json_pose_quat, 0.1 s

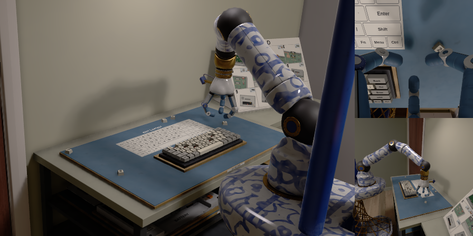R 524 -300 58, -1 0 -100, -51 -86 0, 37, tips 0 -26 132, 23 13 133, -23 13 133. Base. Camera -382 976 635, 61 -71 -36, -74 -67 6
{"arm": {"position": [0.524, -0.300, 0.058], "rotation": [0.000, -0.965, 0.264, 0.003], "gripper": 0.037, "thumb": [0.000, -0.026, 0.132], "index": [0.023, 0.013, 0.133], "middle": [-0.023, 0.013, 0.133]}, "base": [0.000, 0.000, 0.000]}

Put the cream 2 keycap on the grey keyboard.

{"arm": {"position": [0.534, -0.331, 0.043], "rotation": [-0.001, -0.949, 0.314, -0.003], "thumb": [0.000, -0.026, 0.133]}}
